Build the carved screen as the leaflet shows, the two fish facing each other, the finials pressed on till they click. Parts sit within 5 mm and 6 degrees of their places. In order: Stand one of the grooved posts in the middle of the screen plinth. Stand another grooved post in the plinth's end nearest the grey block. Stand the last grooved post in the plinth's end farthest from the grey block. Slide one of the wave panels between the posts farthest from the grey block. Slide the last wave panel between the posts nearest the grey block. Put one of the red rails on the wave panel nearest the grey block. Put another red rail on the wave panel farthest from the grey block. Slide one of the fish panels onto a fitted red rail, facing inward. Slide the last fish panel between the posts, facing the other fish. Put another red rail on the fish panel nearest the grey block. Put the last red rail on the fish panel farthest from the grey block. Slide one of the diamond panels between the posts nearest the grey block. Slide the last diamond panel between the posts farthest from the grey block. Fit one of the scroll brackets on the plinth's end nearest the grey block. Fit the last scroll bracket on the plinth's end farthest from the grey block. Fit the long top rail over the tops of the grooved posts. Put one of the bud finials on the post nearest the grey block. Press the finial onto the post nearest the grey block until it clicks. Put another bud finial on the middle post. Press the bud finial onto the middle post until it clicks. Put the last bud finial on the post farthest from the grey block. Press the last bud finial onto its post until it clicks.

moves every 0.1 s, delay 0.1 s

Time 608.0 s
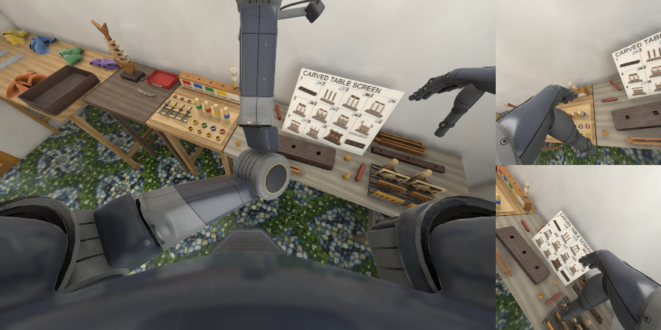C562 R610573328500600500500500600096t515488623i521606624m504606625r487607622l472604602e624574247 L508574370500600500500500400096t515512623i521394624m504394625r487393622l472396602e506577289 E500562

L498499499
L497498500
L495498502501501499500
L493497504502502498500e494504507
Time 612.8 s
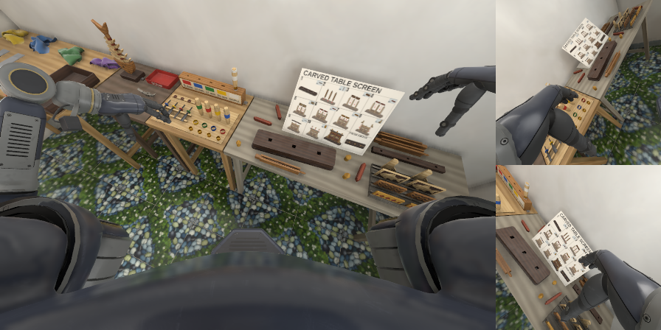C562 R610573328500600500500500600096t515488623i521606624m504606625r487607622l472604602e625574248 L423601340507600505417509445096t515512623i521394624m504394625r487393622l472396602e380587259 E500562

hold
hold
L500499498
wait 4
Li501500500r500516501l500505502
Li502500500m501500500r500544493l502529507
Li502500500m502500500r502561465l506557491
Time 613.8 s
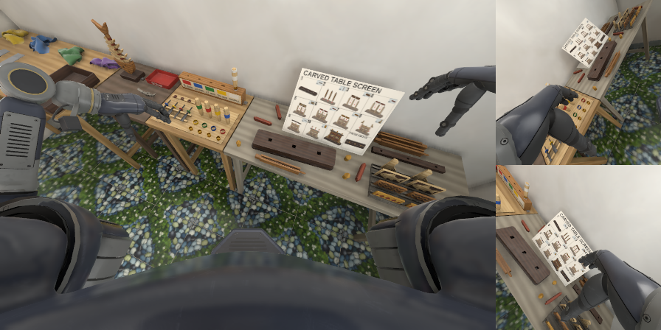C562 R610573328500600500500500600096t515488623i521606624m504606625r487607622l472604602e625574248 L423601340507600505417509445096t515512623i522395624m504394625r487415622l472407607e380587259 E500562

Lr503545448l507557463
Lr502517459l504530455
Lr501503483l500506469
Lr500500497l500500491
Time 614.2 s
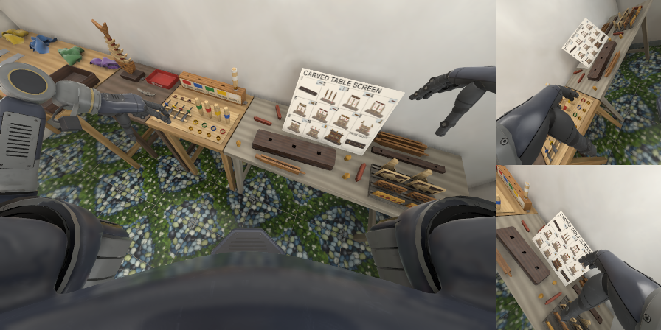C562 R610573328500600500500500600096t515488623i521606624m504606625r487607622l472604602e625574248 L423601340507600505417509445096t515512623i523394624m506394625r490459571l478462567e380587259 E500562

Lr500500496l501499496
hold
Ri501500500m501500500r500484501l500495502 Lr500500498l501500498
Ri502500500r500456492l502471507 Lr500500499l500500499
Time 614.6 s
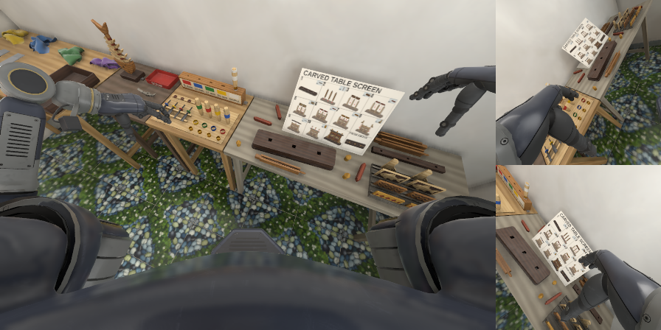C562 R610573328500600500500500600096t515488623i521606624m504606625r487602622l472603603e625574248 L423601340507600505417509445096t515512623i523394624m506394625r490460567l479461560e380587259 E500562

Ri502500500m502500500r502439465l506443491
Rr503455448l507443463
Rl504470455
Rl500494469
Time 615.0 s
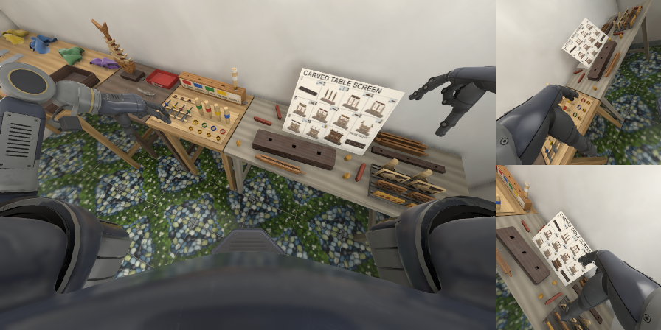C562 R610573328500600500500500600096t515488623i523605624m506606625r490540573l479537572e625574248 L423601340507600505417509445096t515512623i523394624m506394625r490460566l479461559e380587259 E500562

Rl500500491
Rr500501496l501501496
B505499495
Rr500500498l501500498 B514497484
